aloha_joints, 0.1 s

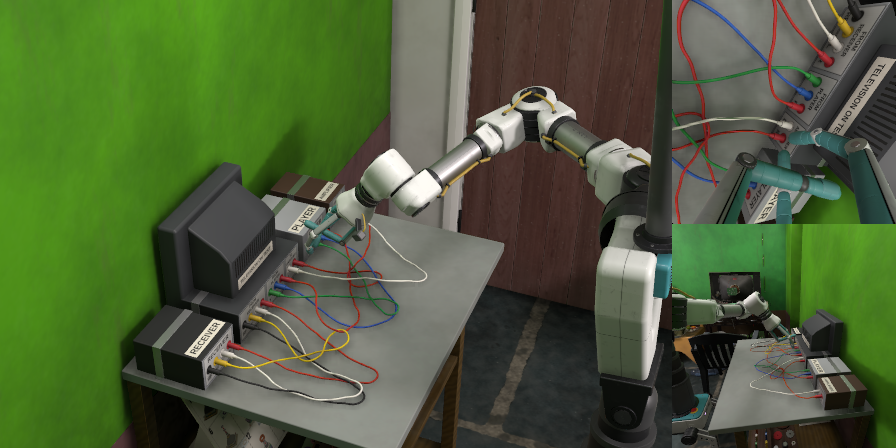R joints 95 48 -103 113 50 -67 76, 724 -179 116, 58 0 -82, 82 0 58, 41, tips 0 53 154, 12 6 199, -12 7 199. Torso joints 292. Base. Camera -83 1517 1454, 34 -76 -56, -92 -40 -1
[1.654, 0.829, -1.791, 1.970, 0.867, -1.165, 1.335, 0.23, 0.000, 0.053, 0.154, 0.012, 0.006, 0.199, -0.012, 0.007, 0.199, 0.292, 0.000, 0.000, 0.000]

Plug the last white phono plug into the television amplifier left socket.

[1.713, 0.902, -1.771, 2.152, 0.881, -1.263, 1.393, 0.23, 0.000, 0.053, 0.154, 0.011, 0.006, 0.199, -0.012, 0.007, 0.199, 0.292, 0.000, 0.000, 0.000]
